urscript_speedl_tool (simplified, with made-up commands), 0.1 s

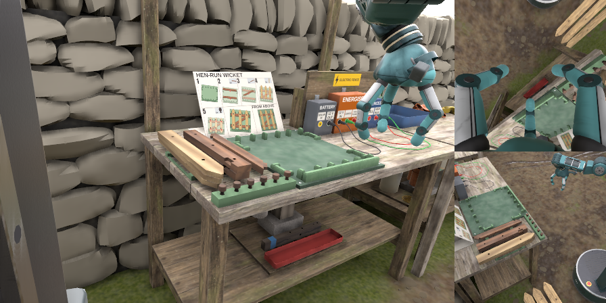R 323 148 562, 0 100 -1, -69 0 72, 84, tips 0 -50 152, 44 25 152, -44 25 152. Base. Camera 388, 2 35 94, 100 -6 0

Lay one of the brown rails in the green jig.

speedl(in_tool([0.000, 0.000, 0.000, 0.00, 0.00, 0.00]), a=5)
rq_move(110)
set_thumb([0.000, 0.000, 0.000])
set_index([0.000, 0.000, 0.000])
set_middle([0.000, 0.000, 0.000])
set_base([0.052, 0.000, 0.07])
